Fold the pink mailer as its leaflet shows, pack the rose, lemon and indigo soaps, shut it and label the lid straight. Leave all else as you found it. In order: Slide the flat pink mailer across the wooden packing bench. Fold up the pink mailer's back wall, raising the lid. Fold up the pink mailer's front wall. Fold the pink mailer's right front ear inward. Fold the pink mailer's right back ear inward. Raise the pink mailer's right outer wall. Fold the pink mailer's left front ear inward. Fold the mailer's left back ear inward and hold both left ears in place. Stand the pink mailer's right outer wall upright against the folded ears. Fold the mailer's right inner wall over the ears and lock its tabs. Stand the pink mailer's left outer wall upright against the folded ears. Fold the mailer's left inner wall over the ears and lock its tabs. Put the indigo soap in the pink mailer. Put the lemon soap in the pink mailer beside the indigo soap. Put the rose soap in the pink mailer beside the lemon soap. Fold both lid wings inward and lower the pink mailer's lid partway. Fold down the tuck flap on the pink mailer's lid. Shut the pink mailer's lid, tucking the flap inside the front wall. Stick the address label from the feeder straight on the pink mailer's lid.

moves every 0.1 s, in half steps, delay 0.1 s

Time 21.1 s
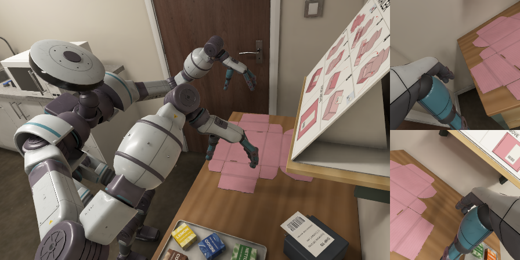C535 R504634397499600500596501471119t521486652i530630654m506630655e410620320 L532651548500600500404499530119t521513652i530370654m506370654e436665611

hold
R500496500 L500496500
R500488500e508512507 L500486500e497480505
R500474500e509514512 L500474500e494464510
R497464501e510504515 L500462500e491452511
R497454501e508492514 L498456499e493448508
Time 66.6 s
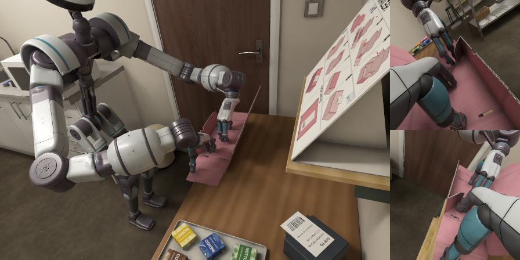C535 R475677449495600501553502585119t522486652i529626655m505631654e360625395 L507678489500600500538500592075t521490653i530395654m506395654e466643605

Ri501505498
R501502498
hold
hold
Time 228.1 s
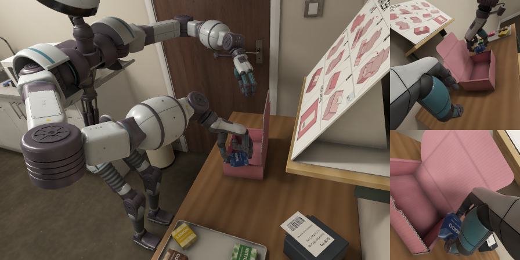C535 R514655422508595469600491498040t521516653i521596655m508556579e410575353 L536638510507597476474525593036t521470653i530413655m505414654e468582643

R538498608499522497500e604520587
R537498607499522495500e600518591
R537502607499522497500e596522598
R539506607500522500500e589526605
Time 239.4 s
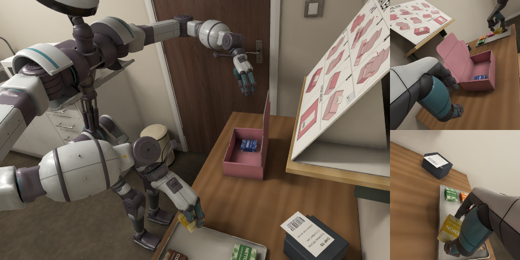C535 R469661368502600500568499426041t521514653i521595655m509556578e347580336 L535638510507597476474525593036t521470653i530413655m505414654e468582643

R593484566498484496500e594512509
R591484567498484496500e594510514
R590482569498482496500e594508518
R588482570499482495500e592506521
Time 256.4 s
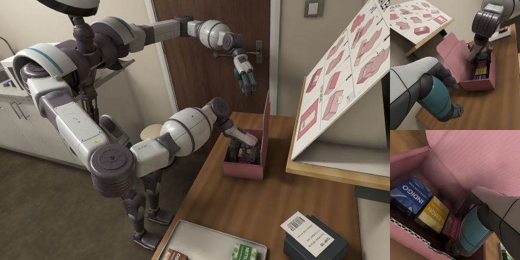C535 R520677432489595471595501467038t520516653i522592655m509556579e422609371 L536638510507597476474525593036t521470653i530413655m505414654e468582643

Rt501495500i499509500m500498508
Rt500498500m500498509
Rt500502500m500499508
Rt500503500m500500506
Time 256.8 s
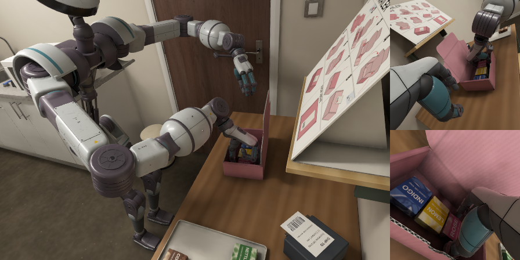C535 R520677432489595471595501467046t521512653i521601655m509554587e422609371 L536638510507597476474525593036t521470653i530413655m505414654e468582643

hold
hold
R500498500m500500501
R500482500
R500464500
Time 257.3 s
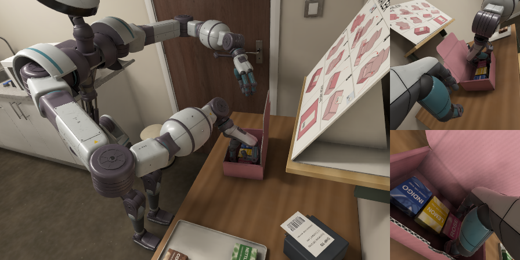C535 R520677432489595471595501467043t521514653i521601655m509554592e422609371 L536638510507597476474525593036t521470653i530413655m505414654e468582643

R500454500
R497452501e505476491
R490428501e502464485
R479406500503496499500e492454474
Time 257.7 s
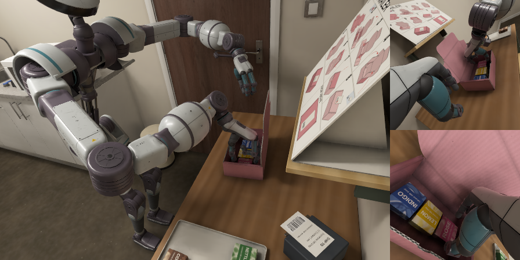C535 R520669432490595471595501467043t521514653i521601655m509554592e423606370 L536638510507597476474525593036t521470653i530413655m505414654e468582643

R468404484506484497500e461454452
R460428465509472496500e430462433
R462452450512466495500e408470427
R467468446514462496500
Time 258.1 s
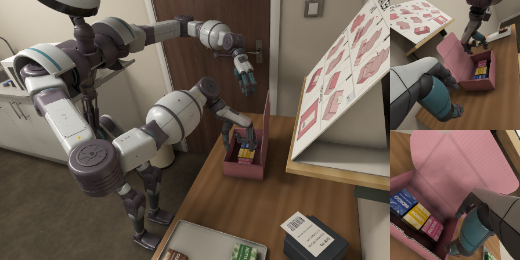C535 R514651429494596474597499477043t521514653i521602655m509554593e416597361 L536638511506597476474525593036t521470653i530413655m505414654e468582643

R470478445514462496500
R470482445515462495500
R470482448515462495500
R470482445515462495500
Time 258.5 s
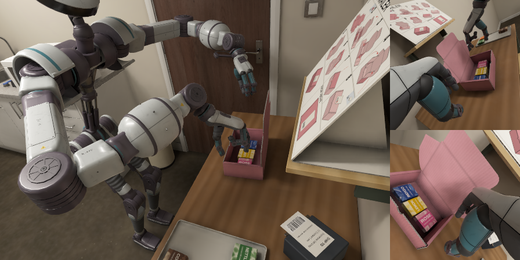C535 R508646419504598482600497504043t521514653i521602655m509554593e395593348 L536638510507597476474525593036t521470653i530413655m505414654e468582643

R470482445515462495500
R471482443515462495500e412470469
R471484443515462495500
R472484444515462495500
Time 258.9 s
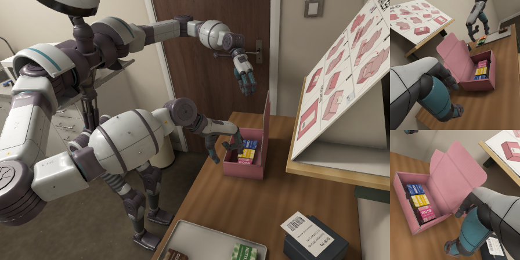C535 R502642409511599493595492530043t521514653i521602655m509554593e376588341 L536638510507597476474525593036t521470653i530413655m505414654e468582643

R472482444515462495500
R473484443515462495500
R473484443514462496500
R475484448514464496500
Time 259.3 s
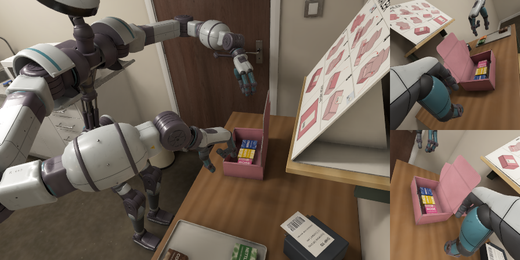C535 R497638398515599506584485553043t521514653i521602655m509554593e363585338 L536638510507597476474525593036t521470653i530413655m505414654e468582643

R485490466511478497500
R495498485505490499500
hold
hold
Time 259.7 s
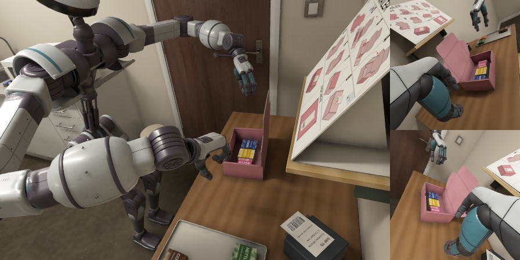C535 R493636391516598515573478565043t521514653i521602655m509554593e359587337 L536638510507597476474525593036t521470653i530413655m505414654e468582643

hold
Rt500493501i500509499m500502506
Rt500475499i502527494m498517529
Rt500456489i506545484m497557546
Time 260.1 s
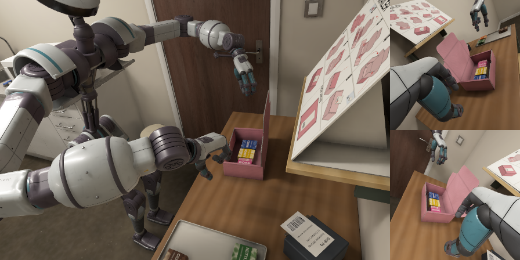C535 R494636391515598515573479565046t521513653i521603655m509554594e359587337 L536638510507597476474525593036t521470653i530413655m505414654e468582643

Rt499454481i508542482m497588535
Rt500467480m499581511
Ri504516489
Rt501494494m501523492
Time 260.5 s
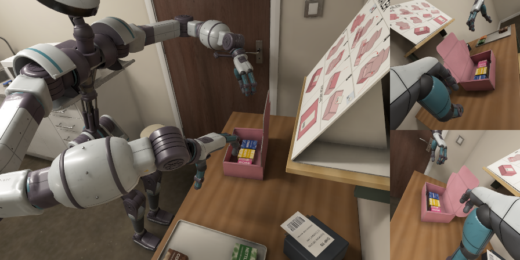C535 R494636391515598515573479565119t521462638i529651637m505637640e359587337 L536638510507597476474525593036t521470653i530413655m505414654e468582643

Rt501498497m500511495
Rt500498498
Rt500499498
R502500501498500499500t500502500i500498502m500498502 L501498498501502498500t500502500i500499500m501498500
